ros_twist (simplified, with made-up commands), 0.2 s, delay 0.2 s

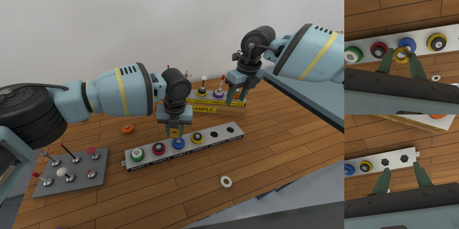R 552 -313 178, 0 -1 -100, 21 -98 1, 51. L 484 -66 101, -1 -1 -100, -21 -98 1, 35. Base. Head -8 45. Camera 167 -12 519, 70 -10 -71, -14 -99 0

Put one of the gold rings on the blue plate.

right_twist: {linear: {x: 0.000, y: 0.000, z: 0.000}, angular: {x: 0.00, y: 0.00, z: 0.00}}
right_gripper: {position: 0.051}
left_twist: {linear: {x: 0.000, y: 0.000, z: 0.000}, angular: {x: 0.00, y: 0.00, z: 0.00}}
left_gripper: {position: 0.026}
cmd_vel: {linear: {x: 0.000, y: 0.000}, angular: {z: 0.00}}
head: {pan: 0.00, tilt: 0.00}
